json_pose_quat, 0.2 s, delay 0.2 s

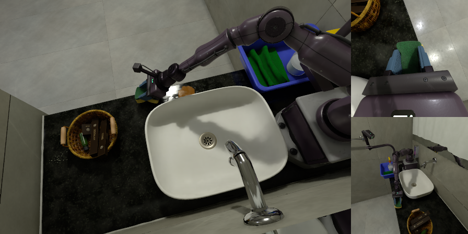R 552 -313 862, 72 -15 -68, -21 -98 0, 38. Camera 491 63 1497, -5 -35 -93, -97 24 -4
{"arm": {"position": [0.552, -0.313, 0.862], "rotation": [0.043, 0.910, -0.096, 0.400], "gripper": 0.038}}

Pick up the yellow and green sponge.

{"arm": {"position": [0.532, -0.327, 0.863], "rotation": [-0.030, 0.913, 0.068, 0.401], "gripper": 0.037}}
